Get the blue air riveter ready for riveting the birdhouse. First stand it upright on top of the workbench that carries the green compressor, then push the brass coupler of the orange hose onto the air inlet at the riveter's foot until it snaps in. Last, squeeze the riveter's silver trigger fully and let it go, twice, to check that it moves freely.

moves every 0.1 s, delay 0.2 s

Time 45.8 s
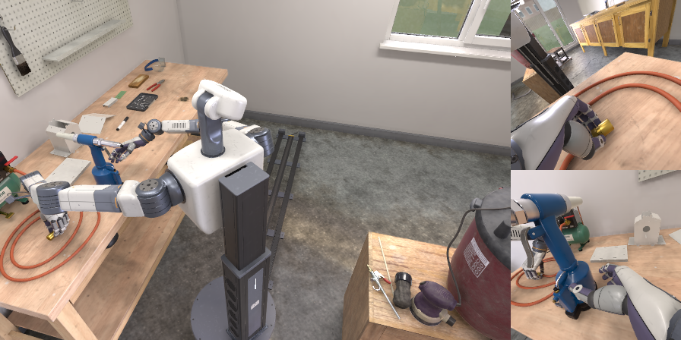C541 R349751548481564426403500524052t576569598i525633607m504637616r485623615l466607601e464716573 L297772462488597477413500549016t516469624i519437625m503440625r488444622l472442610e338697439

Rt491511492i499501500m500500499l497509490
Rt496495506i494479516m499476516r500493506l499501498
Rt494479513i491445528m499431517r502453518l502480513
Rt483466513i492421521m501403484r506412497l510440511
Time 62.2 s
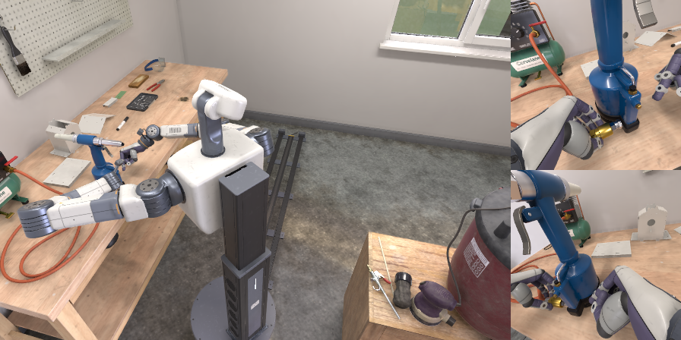C541 R348758545483565426403500523000t521544584i517550625m506544574r490540566l478538559e462719570 L340767513508592539598500479015t509471624i523441626m505441627r487444621l474446609e339694414

Rt496452515i500536495
Rt498472500
Rt499488497
hold
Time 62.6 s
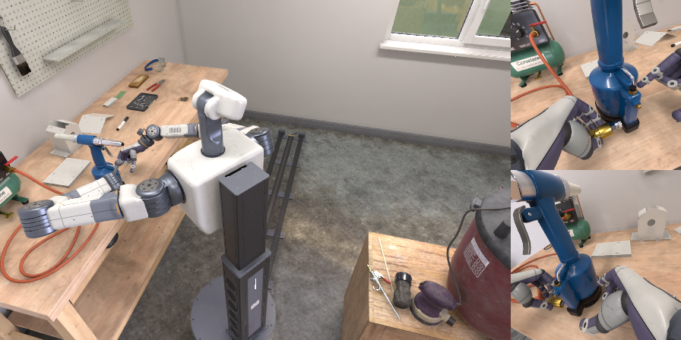C541 R348758545483565426403500523063t516495625i515602625m506544574r490540566l478538559e462719570 L340767513508592539598500479015t509471624i523441626m505441627r487444621l474446609e339694414

Lt510461483m500514493l499502499
R501496501498500501500 Lt509465486i497517493m500511494r500500499l498499500
R501490504494500502500 Lt507486496i498501498m500496498r500489501l498489502
R502482508490500503500 Lt506511500i498482500m500478500r500476501l498476501
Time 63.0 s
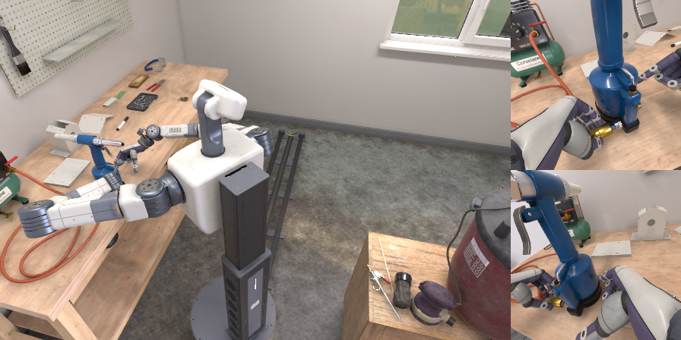C541 R348758545483564426403500523072t515488623i515606624m506544574r490540566l478538559e462719570 L340767513508592539598500479015t509471624i523441626m504441627r487444621l473446609e339694414

R502476511487500503500 Lt506520501i498479500m500482500r500475500l500475500
R500474510485500503500 Lt505524501i499480500m500485499l500482499
R498474508484500504500 Lt502514500i499490499m500492498l501489498
R496473504484500504500 L500495498t500503500
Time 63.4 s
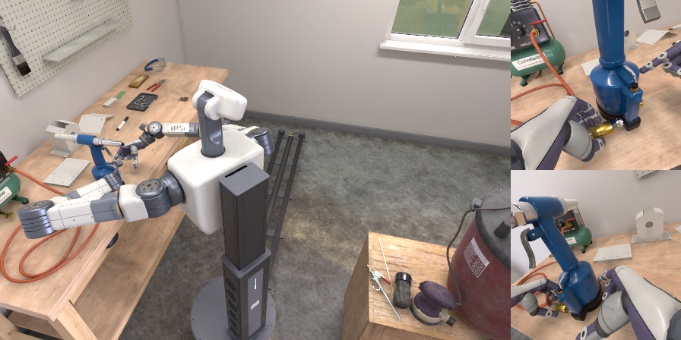C541 R349750548481553417403500523072t515488623i515606624m506544574r490540566l478538559e463721570 L340768512508592539598500480045t514483625i521423626m504423627r487421622l472422610e339694414

R493472500483500504500 L499488495t500498500
R488471496482500504500 L498482491i500501500m500499500
R485472492481500505500 L497481488
R483473490482501505500e483499486 L496482482
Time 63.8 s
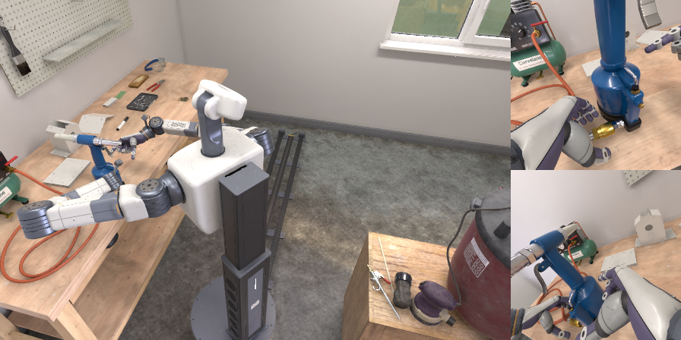C541 R346737549478529407403500523072t515488623i515606624m506544574r490540566l478538559e459722567 L340764510508592539598500480058t515490625i521417625m504417625r487417621l473414609e339693411

R484476490483501504500e484499486 L494483474
R487479492487500503500 L493482468
R491485493490500502500 L492482465
R494490496494500502500 L492484469
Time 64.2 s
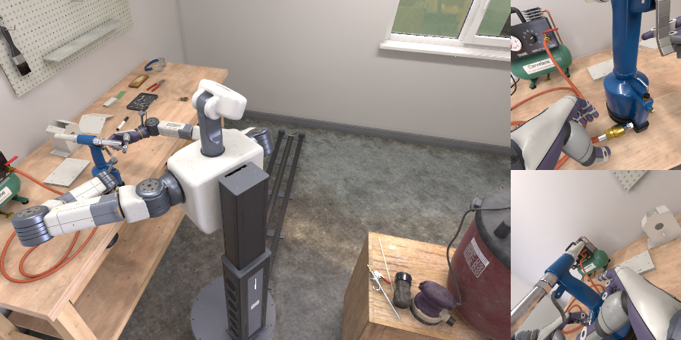C541 R340726545477506403403500523072t515488623i515606624m506544574r490540566l478538559e453722561 L338757501508592539598500480057t515489625i521418625m504417625r487417621l473414609e343690399

L494488476
L496493485
hold
R500500500
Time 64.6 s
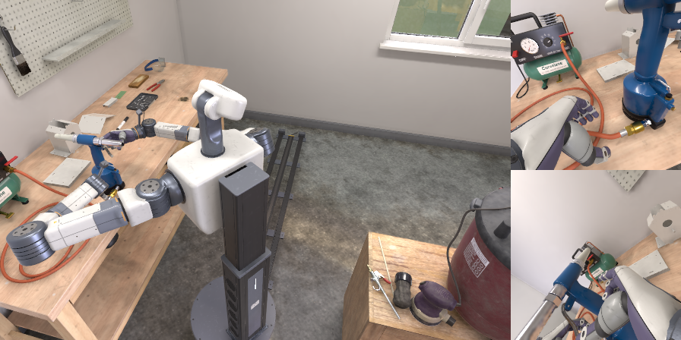C541 R338723544477501403403499523072t515488623i515606624m506544574r490540566l478538559e451722559 L335751491508592539598500480057t515489625i521418625m504417625r487417621l473414609e350689386

L500500501
hold
R500500499
R498500497503499499500
R497499494506498498500
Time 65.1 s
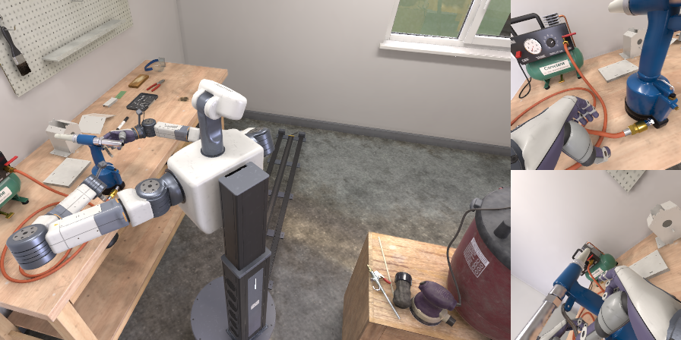C541 R338723544477501403403499523072t515488623i515606624m506544574r490540566l478538559e451722559 L335751491508592539598500480057t515489625i521418625m504417625r487417621l473414609e350689386

R495498492508497498500e493483503
R495498491509496498500
R495498490508497498500
R495499487507497498500
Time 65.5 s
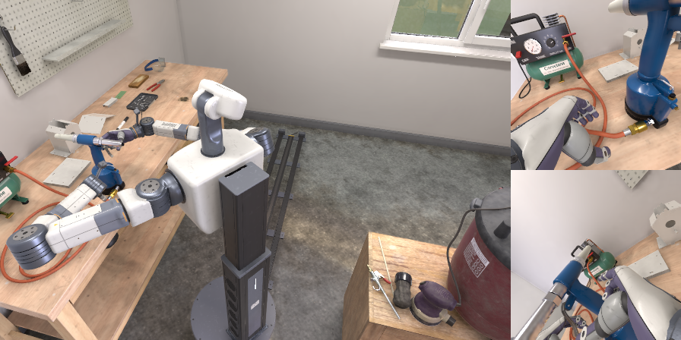C541 R337723542479509402402500521072t515488623i515606624m506544574r490540566l478538559e448716560 L335751491508592539598500480057t515489625i521418625m504417625r487417621l473414609e350689386

R496499484e498492502
R497499483
R498501485501500500500
R498500488
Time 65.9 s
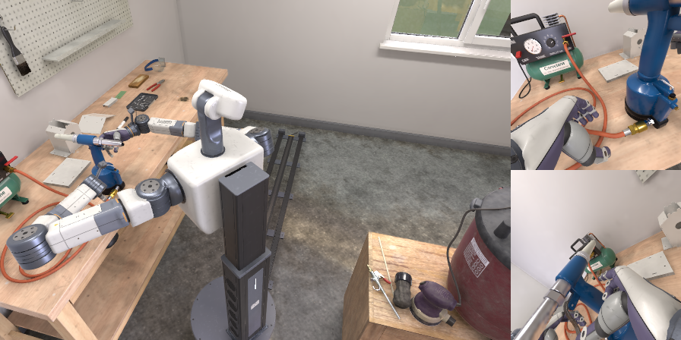C541 R335723536483517403401500517072t515488623i515606624m506544574r490540566l478538559e447713560 L335751491508592539598500480057t515489625i521418625m504417625r487417621l473414609e350689386

R499500493
hold
hold
hold
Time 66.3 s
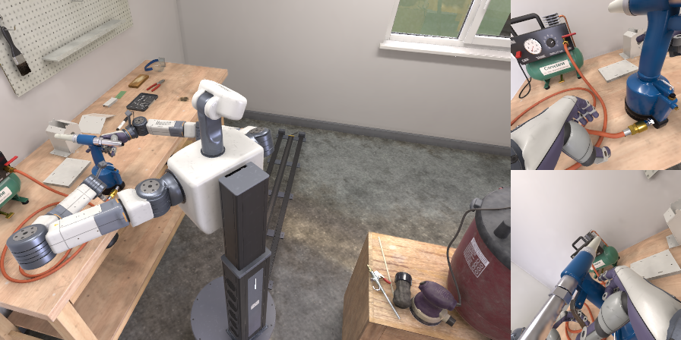C541 R335723532483517403401500517072t515488623i515606624m506544574r490540566l478538559e448714560 L335751491508592539598500480057t515489625i521418625m504417625r487417621l473414609e350689386

hold
hold
hold
R500500501
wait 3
Rt500512502i500494502
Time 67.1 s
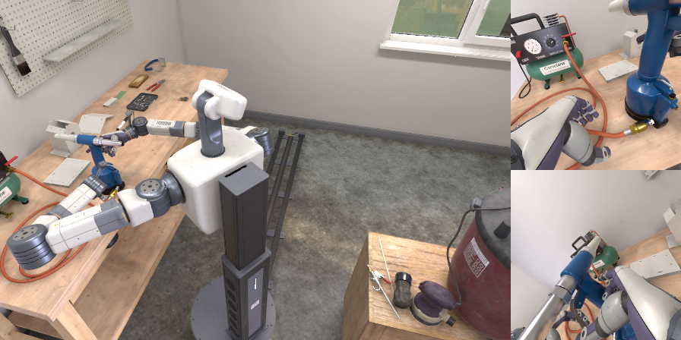C541 R335723532483517403401500517072t515488623i515606624m506544574r490540566l478538559e448714560 L335751491508592539598500480057t515489625i521418625m504417625r487417621l473414609e350689386

Rt500517502i500489502
Rt500516501i500488501
Rt500500501i500489500
Rt500509502i501495502m500500499r500500499
Rt500525501i501480503m500500497r500500497l501501498
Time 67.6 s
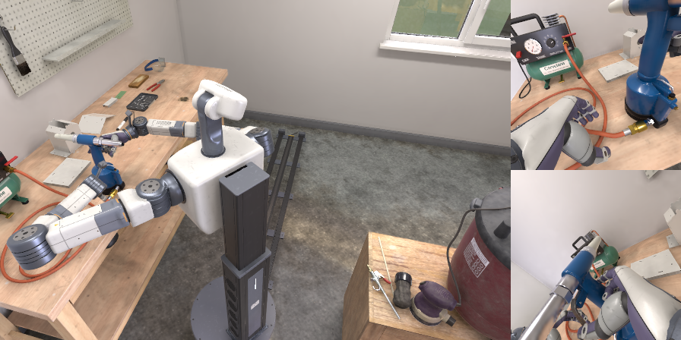C541 R335723532483517403401500517059t516496624i515596625m506544574r490540566l478538559e448714560 L336751491508592539598500480057t515489625i521418625m504417625r487417621l473414609e350689386

Rt500542498i502467501
R500500500t501541497i502463499m500500497r500500497l501501497
Rt504533496i502462497m500500497r500500497
Ri502463496m500500497r500500497l501500498
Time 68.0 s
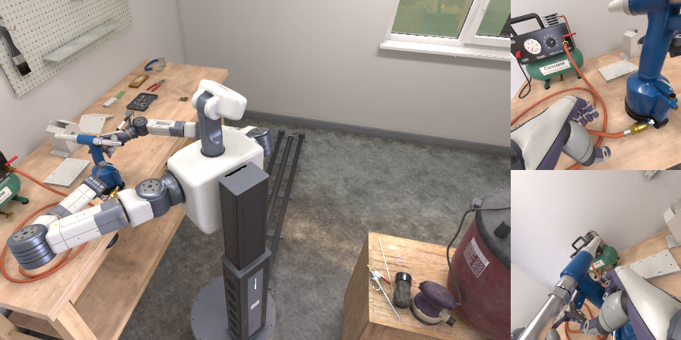C541 R335723533483517403402500518045t512508626i516592627m506544571r490540563l479539557e447714560 L335751491508592539598500480057t515489625i521418625m504417625r487417621l473414609e350689386

Rt506531496m500500497r500500497l500500498
Rm500500497r500500497l500500498
Rm500500497l500500498
Rt506531496m500500497r500501497l500501498
Rt506530496i501466497m500500497
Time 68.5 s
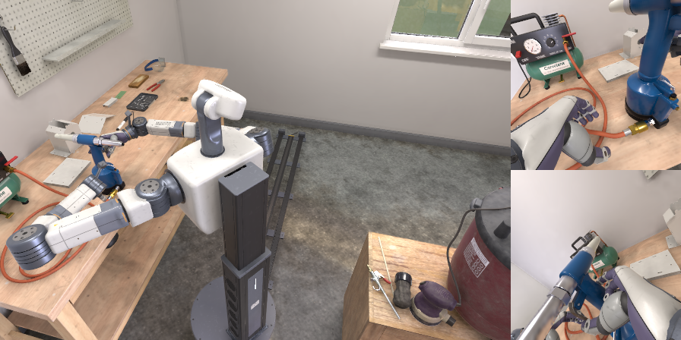C541 R334723533483517403402500518045t513507626i516590627m506544566r490540559l479540554e447714560 L335752491508592539598500480057t515489625i521418625m504417625r487417621l473414609e350689386

Rt503515500i500484501m500500499r500500499
Rt500499500i500501500m500500502r500499502l500499501
Rt500498500i500502500
Rt500498501i501503500r500500501
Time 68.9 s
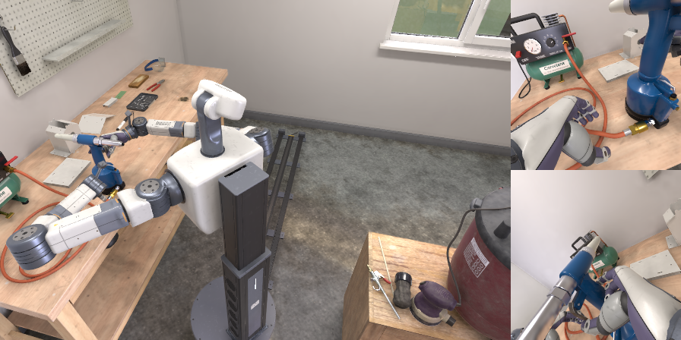C541 R335723533483517403402500518046t513506625i516591627m506544564r490540558l478541552e448714560 L335751491508592539598500480057t515489625i521418625m504417625r487417621l473414609e350689386

Rt499493500i501506499m500500503r500500502l500500502
Rt498491498i501508498m500500505l501500504
Rt498491497i500509497m500500506
Rt499492497i500506498r500500502l501500504
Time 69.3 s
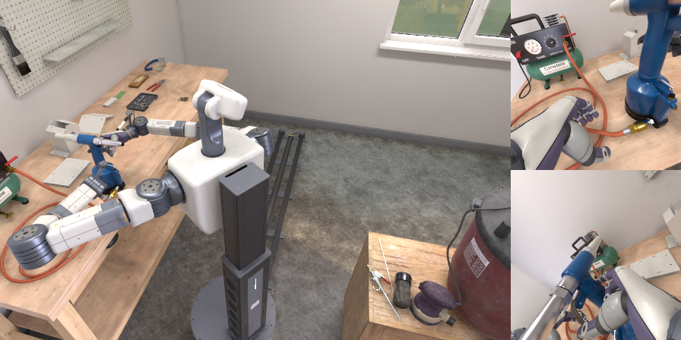C541 R335723533483517403402500517062t516494625i516599626m506544568r490540560l478539554e448714560 L336751491508592539598500480057t515489625i521418625m504417625r487417621l473414609e350689386

Rt500497499i499502499m500500503r500500502l500500502
Rt501500500r500500502l500500502
Rr500500502
Rr500500502
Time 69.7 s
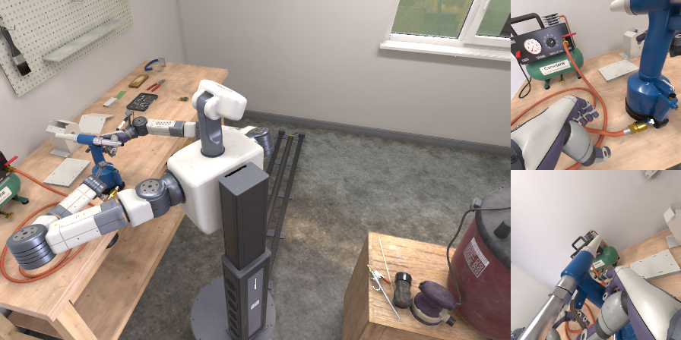C541 R335723532483517403401500517073t515487622i515606623m506544574r490540563l479539559e447714560 L335751491508592539598500480057t515489625i521418625m504417625r487417621l473414609e350689386

Rr500500502
hold
Rr500501501
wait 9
Rt500516502i500484502
Rt500519502i500482502
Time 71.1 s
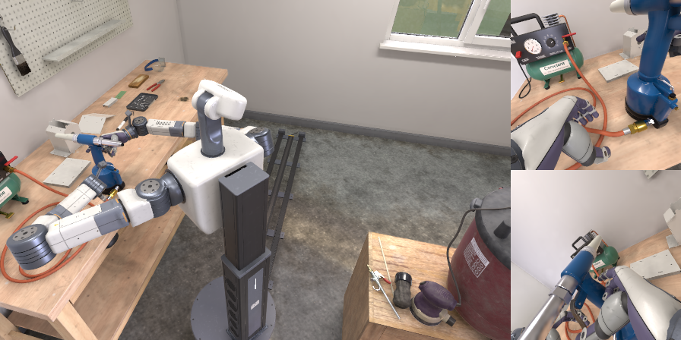C541 R335723532483517403401500517072t515488623i515605624m506544574r490540566l479539559e447714560 L335751491508592539598500480057t515489625i521418625m504417625r487417621l473414609e350689386

Ri500484501
Rt499506501i500496501
Rt500518501i501480501m500500498r500500498l500500498
Rt501533500i502466499m500500497r500500497
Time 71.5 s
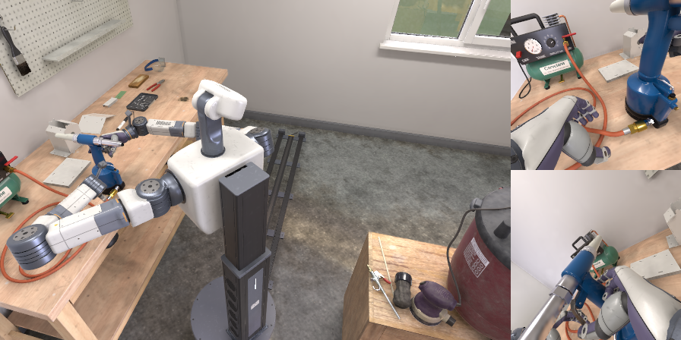C541 R335723532483517403401500517058t516497624i515595625m506544574r490540566l479539559e447714560 L335751491508592539598500480057t515489625i521418625m504417625r487417621l473414609e350689386

Rt501542497i503459496m500500497l501500497
Rt503536497m500500497r500500497
Rt506533495i503460493m500500497r500500497l501501498
R502499499m500500497l500500498
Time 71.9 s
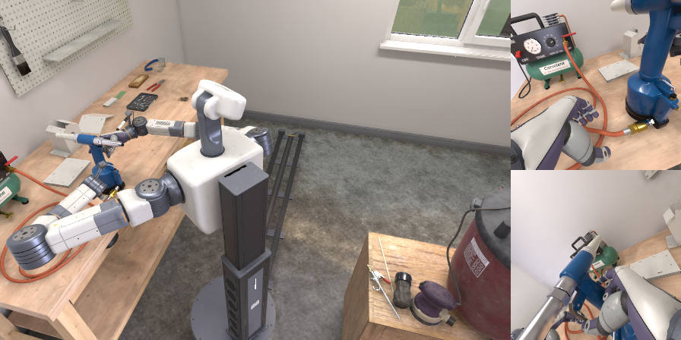C541 R334723533483517403402500518045t512507625i515590626m506544570r490540563l479539557e447714560 L335752491508592539598500480057t515489625i521418625m504417625r487417621l473414609e350689386

Rt507533495m500500497r500500497l500500498
Rm500500497l500500498
hold
Rt507534495i502462494m500500497r499501498l500501498
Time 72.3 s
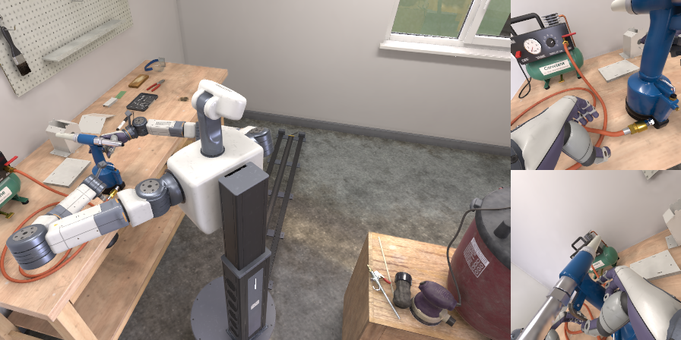C541 R334723533482517403402500518046t513506625i516589626m506544566r491540559l479540554e447714560 L335752491508592539598500480057t515489625i521418625m504417625r487417621l473414609e350689386

Rt505526498i501471497
Rt502509500i500490500m500500501r500499500l501500500
Rt500499500i500501500r501499501l500499501
Rt500497500i500503500
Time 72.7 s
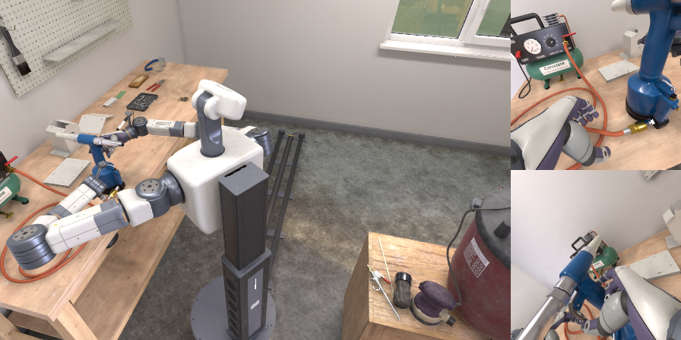C541 R335723533483517403402500518048t513504625i515591626m506544565r490540558l479540553e447714560 L335751491508592539598500480057t515489625i521418625m504417625r487417621l473414609e350689386

Rt499498501i501503501
Rt499491499i501509499m500500504r499500503l500500502
Rt499490498i501512498m500500506r499500504l501499503
Rt499490497i500510497m500500506r500499503l501499505
